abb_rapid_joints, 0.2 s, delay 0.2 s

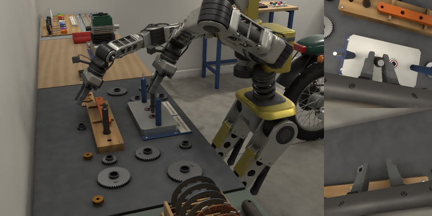R joints 83 10 -85 51 -119 61 41, 695 -70 95, 57 6 -82, 10 -100 -1, 33. L joints 122 16 -117 118 -101 67 105, 429 32 148, 50 1 -86, 3 -100 0, 16. Torso joints 373. Base. Camera 710 1248 648, -23 -88 -42, -97 26 -1
T_ROB_R: MoveAbsJ [83.4,10.2,-85.0,51.0,-119.4,60.7,41.0], vmax, fine, tool0;
T_ROB_R: g_MoveTo 33.4;
T_ROB_L: MoveAbsJ [122.4,16.2,-117.0,118.1,-101.0,66.6,105.1], vmax, fine, tool0;
T_ROB_L: g_MoveTo 16.3;
Set_torso [373.1];
Set_base [0.0,0.0,0.0];

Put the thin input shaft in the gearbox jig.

T_ROB_L: MoveAbsJ [120.4,15.4,-118.3,118.3,-103.9,66.0,107.2], vmax, fine, tool0;
T_ROB_L: g_MoveTo 0.0;
